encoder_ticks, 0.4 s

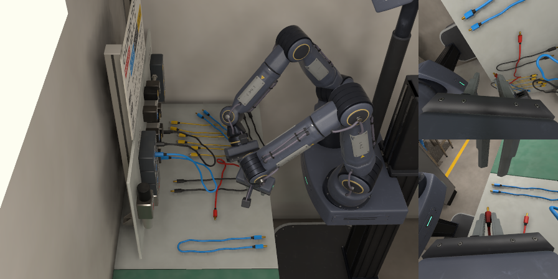R joints -42 51 -27 100 -123 -58 55, 389 104 131, -26 63 -73, 94 33 -6, 13. L joints -31 21 -46 110 19 63 40, 379 198 187, -11 -40 -91, 90 -44 9, 40. Torso joints 570. Base. Camera 554 1254 1466, -2 -71 -71, -100 2 0
1566,2629,1741,3182,653,1392,2678,13,1696,2284,1528,3305,2265,2768,2508,40,570,0,0,2048

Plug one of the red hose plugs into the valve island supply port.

1483,2502,1624,3156,618,1412,2922,0,1738,2328,1567,3322,2381,2748,2511,40,570,0,0,2048
